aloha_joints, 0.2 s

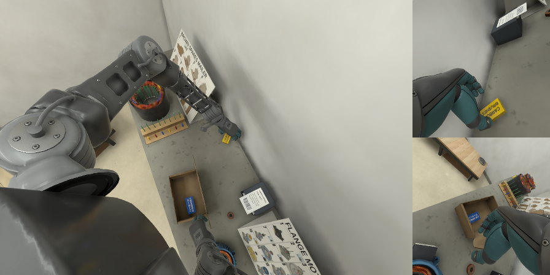R joints 52 31 -124 132 7 -63 22, 138 -29 170, 27 -21 -94, -11 96 -24, 42, tips 15 18 124, 21 75 125, 4 75 125, -12 76 121. L joints 68 44 -129 76 18 7 46, 487 265 64, 10 5 -99, -50 87 0, 56, tips 14 -11 125, 21 -82 126, 4 -83 125, -13 -83 121. Torso joints 612. Base. Head 55 69. Camera 192 46 930, 21 30 -93, 82 -57 0
[1.181, 0.770, -2.249, 1.319, 0.319, 0.125, 0.798, 0.59, 0.014, -0.011, 0.125, 0.021, -0.082, 0.126, 0.004, -0.083, 0.125, -0.013, -0.083, 0.121, 0.900, 0.549, -2.173, 2.301, 0.114, -1.103, 0.381, 0.43, 0.015, 0.018, 0.124, 0.021, 0.075, 0.125, 0.004, 0.075, 0.125, -0.012, 0.076, 0.121, 0.612, 0.000, 0.000, 0.000, 0.959, 1.199]

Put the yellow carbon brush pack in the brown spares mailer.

[1.128, 0.747, -2.216, 1.258, 0.318, 0.146, 0.784, 0.59, 0.015, -0.011, 0.125, 0.021, -0.082, 0.126, 0.004, -0.083, 0.125, -0.013, -0.083, 0.121, 0.900, 0.550, -2.173, 2.302, 0.114, -1.103, 0.380, 0.43, 0.015, 0.018, 0.124, 0.021, 0.075, 0.125, 0.004, 0.075, 0.125, -0.012, 0.076, 0.121, 0.612, 0.000, 0.000, 0.000, 0.958, 1.199]
